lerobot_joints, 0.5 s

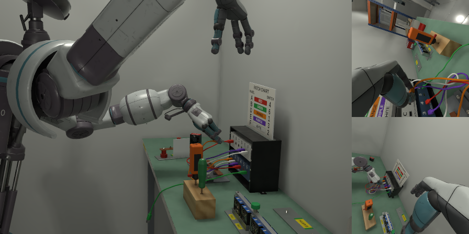R joints 20 122 22 123 108 -66 43, 500 -334 1456, 0 0 -100, 100 0 0, 119, tips 21 -14 152, 30 130 154, 6 130 155. L joints 70 23 -51 83 90 -61 -88, 793 -80 1076, 53 -37 -76, 45 88 -12, 0, tips 22 -44 153, 25 -72 155, 9 -56 78. Torso joints 543. Base. Camera -442 -1000 1470, 72 67 -19, 69 -73 2
{"right_j1.pos": 19.6, "right_j2.pos": 122.1, "right_j3.pos": 22.0, "right_j4.pos": 122.9, "right_j5.pos": 108.0, "right_j6.pos": -66.0, "right_j7.pos": 43.4, "right_grip.pos": 100, "right_thumb_x.pos": 21.3, "right_thumb_y.pos": -13.6, "right_thumb_z.pos": 151.9, "right_index_x.pos": 30.0, "right_index_y.pos": 129.6, "right_index_z.pos": 153.6, "right_middle_x.pos": 5.7, "right_middle_y.pos": 130.3, "right_middle_z.pos": 154.5, "left_j1.pos": 69.8, "left_j2.pos": 23.2, "left_j3.pos": -50.8, "left_j4.pos": 83.5, "left_j5.pos": 89.8, "left_j6.pos": -60.6, "left_j7.pos": -88.4, "left_grip.pos": 0, "left_thumb_x.pos": 21.6, "left_thumb_y.pos": -43.7, "left_thumb_z.pos": 153.2, "left_index_x.pos": 24.6, "left_index_y.pos": -72.1, "left_index_z.pos": 154.8, "left_middle_x.pos": 9.0, "left_middle_y.pos": -55.9, "left_middle_z.pos": 78.2, "t1.pos": 542.7, "forward.pos": 0.0, "left.pos": 0.0, "turn_left.pos": 0.0}

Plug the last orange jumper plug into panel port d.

{"right_j1.pos": 19.8, "right_j2.pos": 122.0, "right_j3.pos": 22.1, "right_j4.pos": 122.9, "right_j5.pos": 108.1, "right_j6.pos": -66.1, "right_j7.pos": 43.3, "right_grip.pos": 100, "right_thumb_x.pos": 21.2, "right_thumb_y.pos": -13.5, "right_thumb_z.pos": 151.9, "right_index_x.pos": 30.0, "right_index_y.pos": 129.5, "right_index_z.pos": 153.6, "right_middle_x.pos": 5.7, "right_middle_y.pos": 130.2, "right_middle_z.pos": 154.5, "left_j1.pos": 71.8, "left_j2.pos": 15.8, "left_j3.pos": -50.4, "left_j4.pos": 68.4, "left_j5.pos": 95.9, "left_j6.pos": -63.3, "left_j7.pos": -105.7, "left_grip.pos": 0, "left_thumb_x.pos": 24.2, "left_thumb_y.pos": -58.5, "left_thumb_z.pos": 148.8, "left_index_x.pos": 26.5, "left_index_y.pos": -57.1, "left_index_z.pos": 150.0, "left_middle_x.pos": 9.0, "left_middle_y.pos": -55.9, "left_middle_z.pos": 78.1, "t1.pos": 542.1, "forward.pos": 0.2, "left.pos": -0.1, "turn_left.pos": 0.0}
